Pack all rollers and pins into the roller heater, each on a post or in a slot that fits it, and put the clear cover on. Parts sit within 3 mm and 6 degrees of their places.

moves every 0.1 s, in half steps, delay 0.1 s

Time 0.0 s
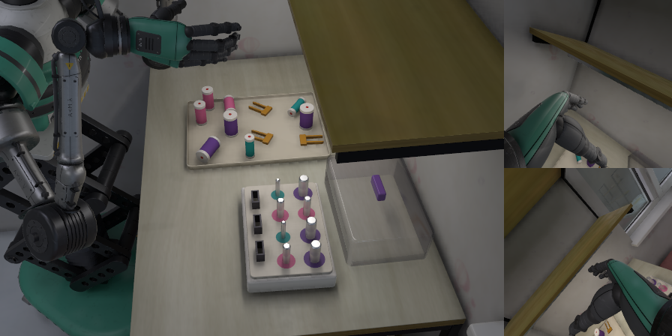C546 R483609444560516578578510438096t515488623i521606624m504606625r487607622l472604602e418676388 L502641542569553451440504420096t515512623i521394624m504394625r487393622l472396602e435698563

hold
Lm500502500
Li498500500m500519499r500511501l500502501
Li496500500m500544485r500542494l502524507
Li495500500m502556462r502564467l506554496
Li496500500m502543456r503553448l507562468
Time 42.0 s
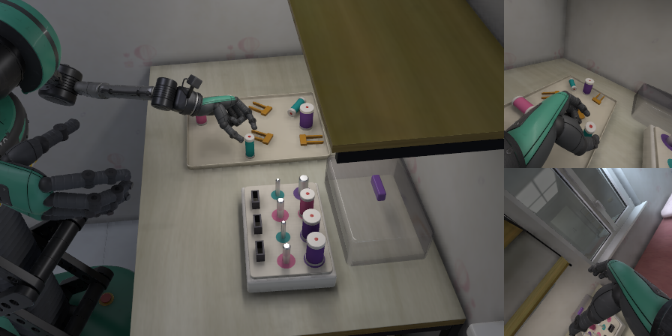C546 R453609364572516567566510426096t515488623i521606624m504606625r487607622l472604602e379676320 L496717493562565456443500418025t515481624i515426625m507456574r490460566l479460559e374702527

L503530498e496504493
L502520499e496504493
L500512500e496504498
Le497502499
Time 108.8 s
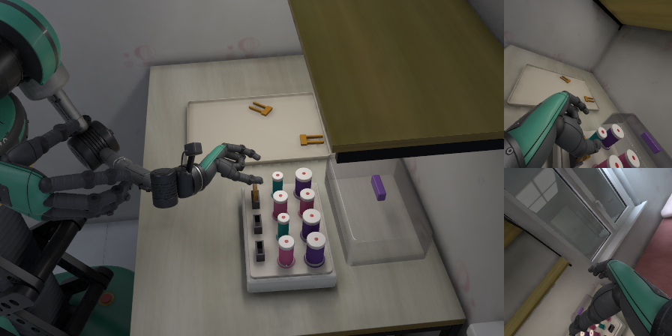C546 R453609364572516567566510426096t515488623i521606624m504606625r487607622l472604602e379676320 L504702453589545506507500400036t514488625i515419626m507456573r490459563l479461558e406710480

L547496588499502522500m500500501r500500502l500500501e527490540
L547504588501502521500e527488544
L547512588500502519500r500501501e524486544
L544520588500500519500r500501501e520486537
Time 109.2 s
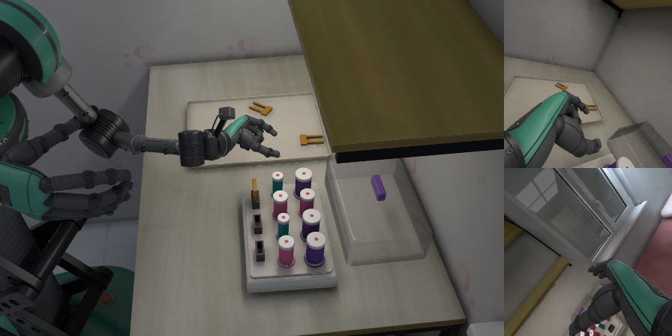C546 R453609364572516567566510426096t515488623i521606624m504606625r487607622l472604602e379676320 L514702472582557504505500400035t515488625i515419625m507456574r490459565l479461559e412707489

L542528584500502519500e517488532
L542538580500502519500e518488529
L541546578500502519500
L539552575499500517500
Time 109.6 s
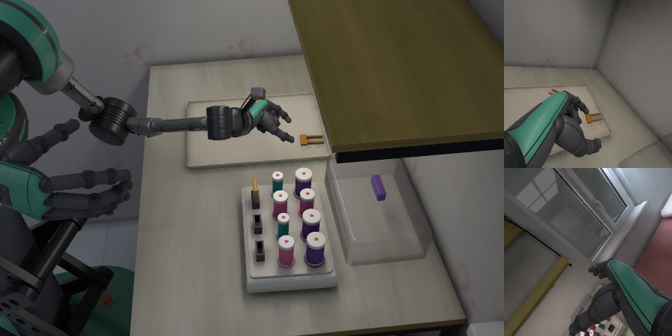C546 R453609364572516567566510426096t515488623i521606624m504606625r487607622l472604602e379676320 L524711492572570503504500400035t515488625i515419625m507456574r490460566l479461559e416705496

L533556566499500514500
L528556553500502512500
L518550538501502509500
L511536522500500504500
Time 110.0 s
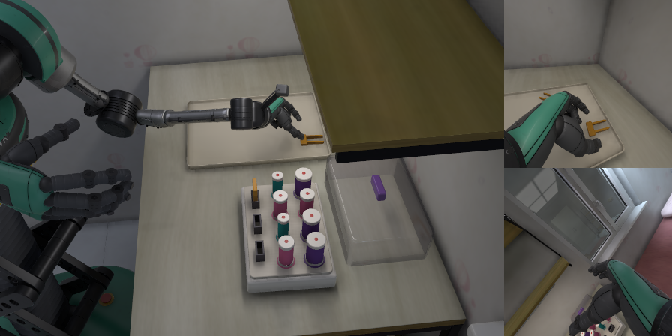C546 R453609364572516567566510426096t515488623i521606624m504606625r487607622l472604602e379676320 L530723504565576502503500400035t515488625i515419625m507456574r490460566l479461559e418703498

L505518509499500503500
L500506500
hold
hold
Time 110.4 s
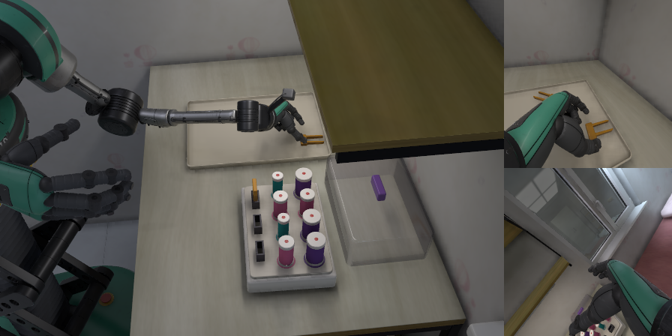C546 R453609364572516567566510426096t515488623i521606624m504606625r487607622l472604602e379676320 L531726505564577501503499400035t515488625i515419625m507456574r490460566l479461559e419702498

hold
hold
L500510500
L503520501502498499500
L503528501
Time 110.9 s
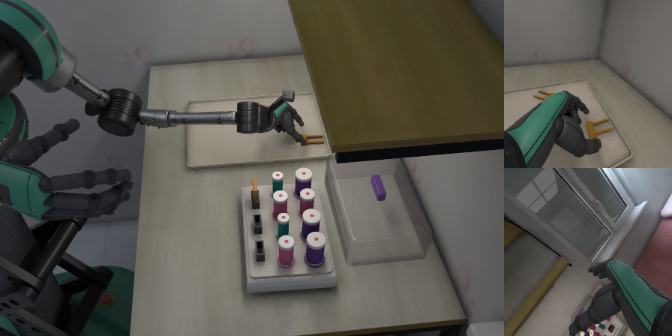C546 R453609364572516567566510426096t515488623i521606624m504606625r487607622l472604602e379676320 L531728505564577502503500400035t515488625i515419625m507456574r490460566l479461559e419703498

L502530499
L500528500
L500518500
L500510500
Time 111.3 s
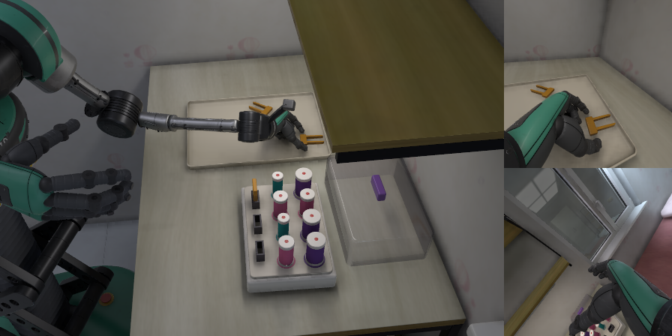C546 R453609364572516567566510426096t515488623i521606624m504606625r487607622l472604602e379676320 L531732505565576502504500400035t517487625i515419626m507456574r490460566l479461559e418703497

L500510500501500502500
Lt497500500
hold
Lt496500499
Lt495500499
hold
Lt494500500
Lt496497500i500503500
Lt497495500i500505500
Lt498495500
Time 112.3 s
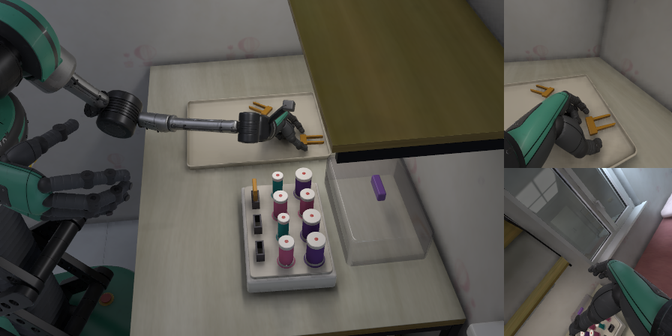C546 R453609364572516567566510426096t515488623i521606624m504606625r487607622l472604602e379676320 L531733505565576503504500400035t517488624i515419626m507456574r490460566l479461559e418703497

Li500505500
Lt498495500i500505500
hold
Li499505500
Lt497496500i499506500
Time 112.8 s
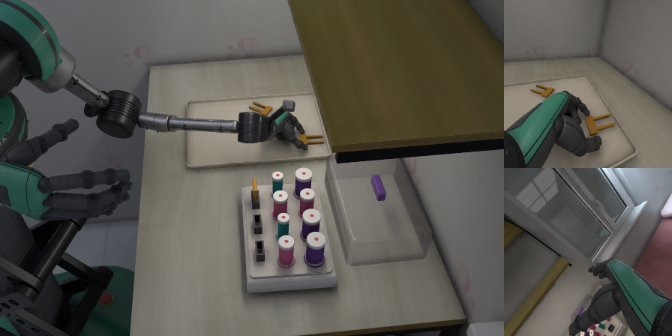C546 R453609364572516567566510426096t515488623i521606624m504606625r487607622l472604602e379676320 L531733505565576503504501400028t518484624i515424626m507456574r490460566l479461559e418703497

Lt497496500
Lt498496500i500507500
Lt498495500i500508500
hold
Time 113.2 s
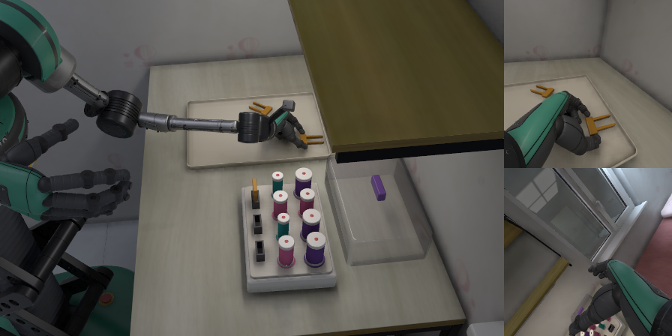C546 R453609364572516567566510426096t515488623i521606624m504606625r487607622l472604602e379676320 L531732505565576503504501400024t517481625i516428626m507456574r490460566l479461559e418703497

Lt498495500i500509499
Lt498498500i500506499
Lt498494499i500509498m500500498r500500499l500499499
Lm500500497r500500497l501499498
L499508498t498493499i500509498l501500497
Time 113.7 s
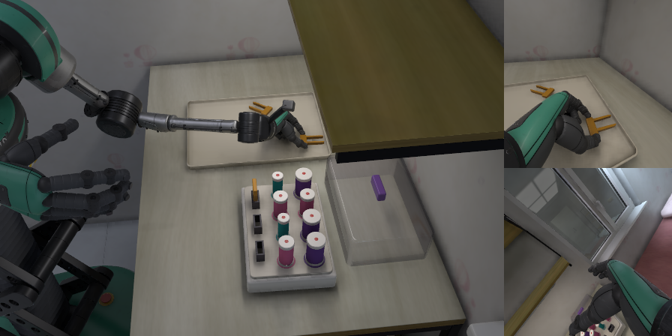C546 R453609364572516567566510426096t515488623i521606624m504606625r487607622l472604602e379676320 L531732505565576503504501400021t517480625i515431626m507456572r490460564l479460558e418703497

L499500498m500500497r500500497l500500497e501496506
L499490498
L501472497501502502500m500500497r500499498l500499498
L499452494504504500500t500494499i501507499
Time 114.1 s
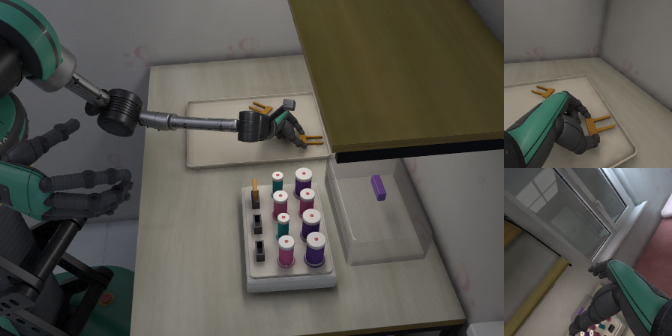C546 R453609364572516567566510426096t515488623i521606624m504606625r487607622l472604602e379676320 L531730504564577503503501400021t515480625i515431626m507456570r490460562l479460555e419702498

L494440483512510500500
L489438467520520502500
L485438453527530502500
L483438445534536502500e488500531
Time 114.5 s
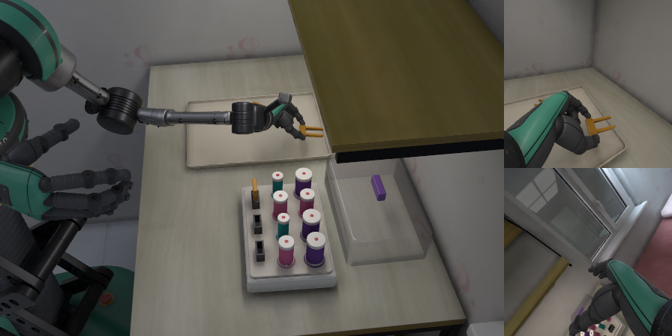C546 R453609364572516567566510426096t515488623i521606624m504606625r487607622l472604602e379676320 L529717498564577504489514402021t515480625i515432626m507456568r490459561l479460555e417703500

L482440440539538502500e492496533
L480444437539540502500e494494532
L480448437539540502500
L481452439539540502500
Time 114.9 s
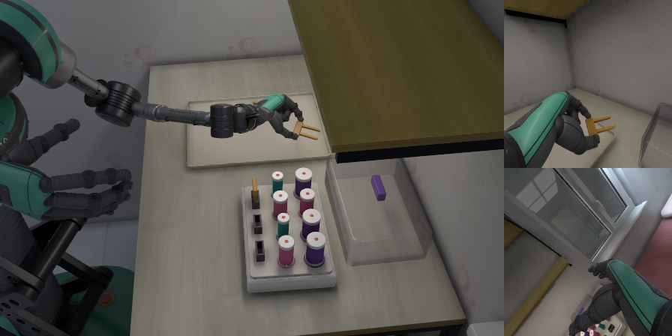C546 R453609364572516567566510426096t515488623i521606624m504606625r487607622l472604602e379676320 L525704485564576508462541417021t515480625i515432626m507456568r490459561l479460555e416701507

L481458439538540500500t502492499r499500499
L481462439536540501500m500500499
L481466439537540503500
L481468439539540502500e509478530
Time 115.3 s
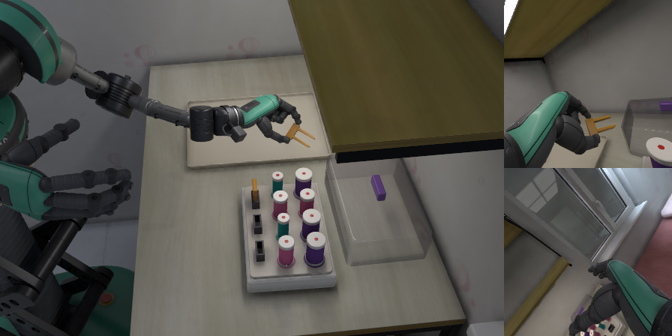C546 R453609364572516567566510426096t515488623i521606624m504606625r487607622l472604602e379676320 L521696472566575510440560447021t517480625i515432626m507456568r490459560l479460554e416699512

L481472439538540500500e512476530
L481476441536540501500e511476526
L481480441537540503500e511478522
L482482440539540502500e514476519
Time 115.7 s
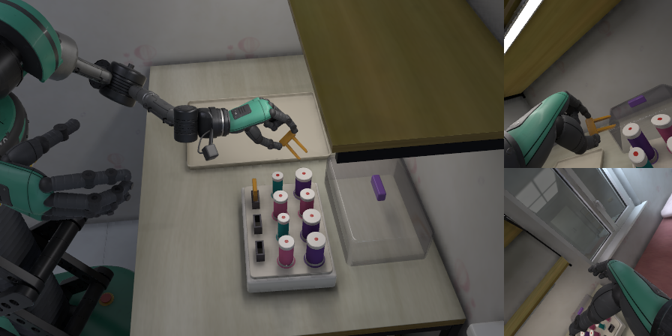C546 R453609364572516567566510426096t515488623i521606624m504606625r487607622l472604602e379676320 L517689457568572512429569491021t517480625i515432626m507456567r490459560l479460554e419694518

L481488439539540502500e516476518
L480488440536540501500e518476515
L481492441536540501500e519474512
L481494441537540503500e521474508
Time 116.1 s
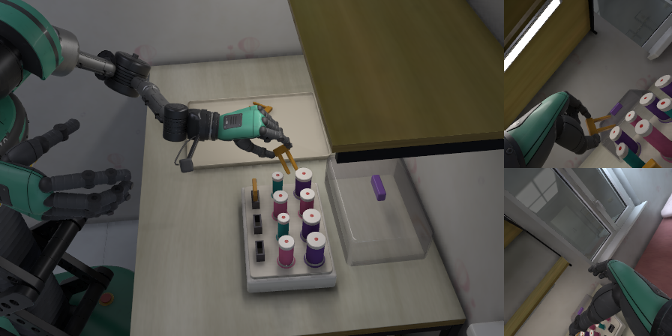C546 R453609364572516567566510426096t515488623i521606624m504606625r487607622l472604602e379676320 L513687444571569511431565532021t517480625i515432626m507456567r490459560l479460554e423689521

L482496440537540503500e523472503
L482500440539540502500e526472500
L482502440539540502500e527472498
L481506441537540503500e528472492
